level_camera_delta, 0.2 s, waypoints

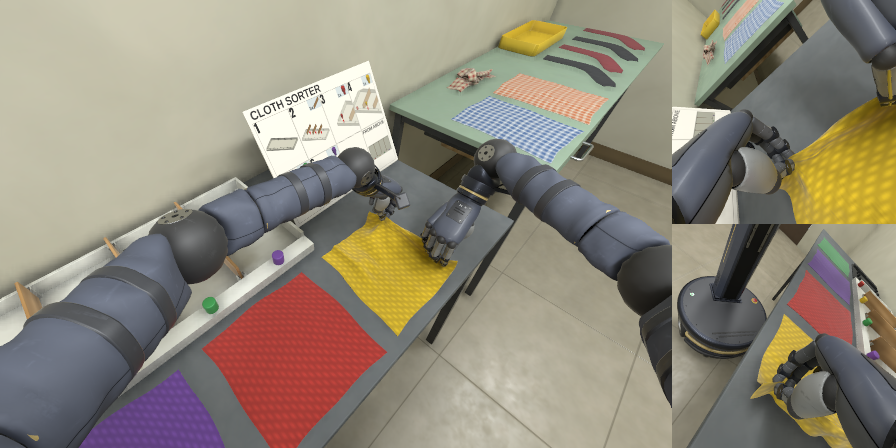R 235 545 412, -1 100 0, -71 0 -70, 0, tips 16 46 121, 22 57 125, 5 54 124, -12 51 122, -28 53 109. L 113 546 535, -3 100 3, -71 0 -70, 0, tips 16 -46 122, 21 -59 126, 5 -56 125, -12 -51 121, -28 -53 109. Base. Head 0 47. Camera 596, 0 73 68, 100 0 0

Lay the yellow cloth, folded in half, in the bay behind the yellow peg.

R509511508500500500500t505533479i497475488m500490495r500500500l500501500 L508510509t505466478i499526488m500512494r500500500l500500500 B500500500
